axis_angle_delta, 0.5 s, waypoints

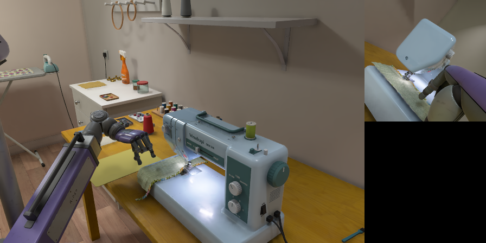R 340 368 97, 50 -29 -82, 70 -42 58, 46, tips 15 -13 121, 21 58 122, 6 36 87, -8 31 78, -18 32 70. Camera 467 -530 579, -1 93 -37, 100 0 -2

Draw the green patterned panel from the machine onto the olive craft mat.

position: 1.1 -1.6 -2.5; rotation: -0.43 0.75 -0.51 0.1; gripper: 4.6; thumb: 0.0 0.0 0.0; index: 0.0 0.1 0.1; middle: 0.0 0.0 0.0; ring: 0.0 0.0 0.0; little: 0.1 0.0 0.0
